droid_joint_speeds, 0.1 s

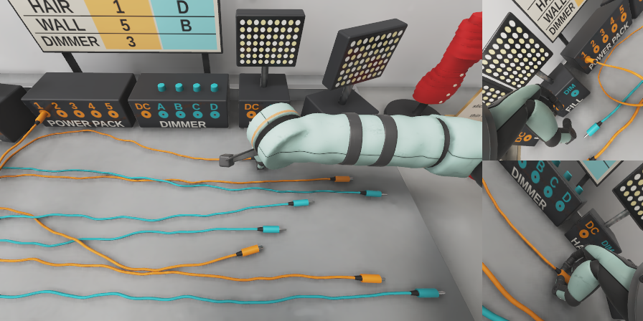R joints 93 45 -72 111 78 -103 119, 560 -38 797, 0 0 -100, 100 1 0, 0, tips 14 30 89, 16 47 90, 5 38 53. L joints 32 98 -12 71 127 -67 -1, 555 595 885, 0 0 -100, -100 9 0, 11, tips 14 -23 90, 14 -56 91, 6 -37 62. Torso joints 114. Base. Head 0 34. Camera 243 2 1205, 61 0 -79, 0 -100 0

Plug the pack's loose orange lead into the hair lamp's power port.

[0.11, 0.05, 0.06, 0.05, 0.18, -0.09, 0.02, 1.00, 0.000, 0.000, 0.000, 0.000, 0.000, 0.000, 0.000, 0.000, 0.000, -0.01, 0.01, 0.01, 0.00, 0.01, 0.01, -0.01, 0.86, 0.000, 0.000, 0.000, 0.000, 0.000, 0.000, 0.000, 0.000, 0.000, 0.000, 0.000, 0.000, 0.00, 0.00, 0.00]
